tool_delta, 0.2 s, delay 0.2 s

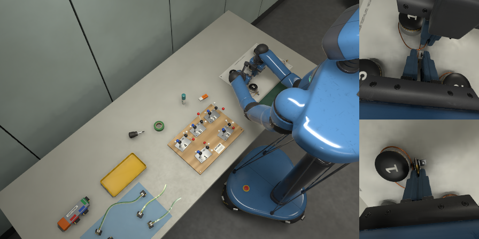R 442 1587 1193, 0 100 0, 72 0 -69, 5. L 397 1585 1165, 51 68 52, 72 0 -70, 13. Base. Camera 1608, -2 88 48, 100 3 0

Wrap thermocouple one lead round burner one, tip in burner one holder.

R500500500500500500515 L500500500 B500500500
